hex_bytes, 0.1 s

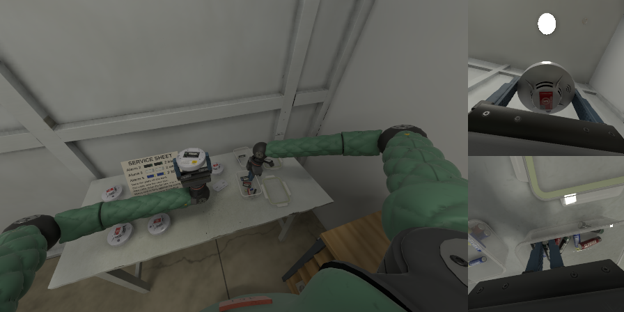R 96 723 597, -20 98 -4, 21 0 -98, 13. L -149 382 399, 1 -100 0, 96 1 29, 99. Base. Head -17 42. Camera 759, 0 68 74, 100 0 0

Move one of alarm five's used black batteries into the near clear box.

80680B809800800800C448008008008008008002FF800800800800800
